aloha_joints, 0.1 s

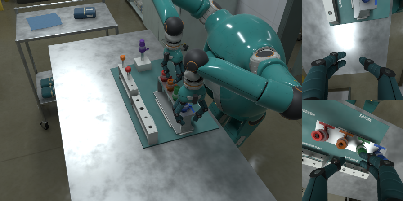R joints 133 36 -90 103 -58 75 153, 349 51 217, -1 2 -100, -43 90 2, 33, tips 0 -26 145, 12 24 147, -12 25 147. L joints 95 92 -58 111 -70 102 -145, 401 338 251, 1 0 -100, -99 16 -1, 32, tips 0 25 145, 12 -24 147, -12 -24 146. Torso joints 464. Base. Camera 743 970 945, -23 -72 -65, -95 31 0
[1.652, 1.608, -1.012, 1.935, -1.225, 1.780, -2.523, 0.25, 0.000, 0.025, 0.145, 0.012, -0.024, 0.147, -0.012, -0.024, 0.146, 2.320, 0.637, -1.579, 1.801, -1.018, 1.307, 2.665, 0.26, 0.000, -0.026, 0.145, 0.012, 0.024, 0.147, -0.012, 0.025, 0.147, 0.464, 0.000, 0.000, 0.000]

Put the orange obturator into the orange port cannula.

[1.652, 1.609, -1.012, 1.936, -1.225, 1.779, -2.524, 0.25, 0.000, 0.025, 0.145, 0.012, -0.024, 0.146, -0.012, -0.024, 0.146, 2.315, 0.689, -1.590, 1.817, -1.019, 1.325, 2.654, 0.26, 0.000, -0.026, 0.145, 0.012, 0.024, 0.147, -0.012, 0.025, 0.147, 0.464, 0.000, 0.000, 0.000]
